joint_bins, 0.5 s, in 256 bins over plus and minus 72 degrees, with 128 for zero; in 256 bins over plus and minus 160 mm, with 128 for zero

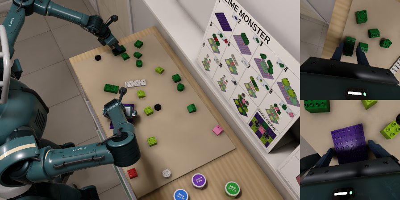R joints 105 25 -127 112 -105 34 35, 430 -20 27, 22 37 -90, 86 -50 0, 108. L joints 103 55 -122 94 -104 51 52, 567 335 57, 42 4 -91, 10 -99 0, 39. Torso joints 392. Base. Camera 241 -759 1242, 23 51 -83, 89 -45 -4

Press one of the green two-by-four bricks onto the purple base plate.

134 132 132 130 135 132 127 158 123 126 127 126 125 124 130 91 128 128 128 128
